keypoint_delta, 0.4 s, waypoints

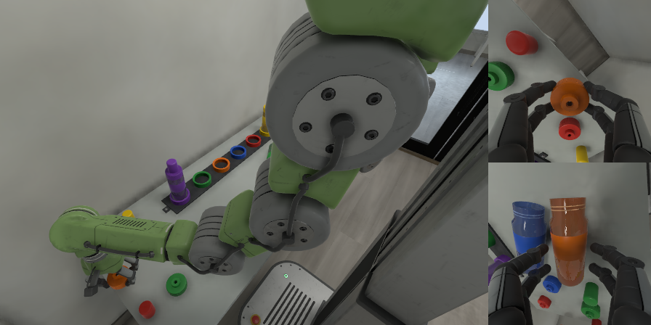R -4 703 412, -30 93 22, 44 34 -83, 63, tips 19 -39 146, 18 40 146, -18 40 146, -18 -40 146. L -332 695 266, 0 100 0, -100 1 -10, 39, tips 19 27 145, 18 -27 146, -18 -27 146, -18 28 146. Base. Camera 1507, 2 69 73, 100 -2 0

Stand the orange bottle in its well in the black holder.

R497519507497499503501502496t500500500i500500500m500500500r500500500 L500500500515499501486500499t499474490i501537483m501536484r501463483 B500500500
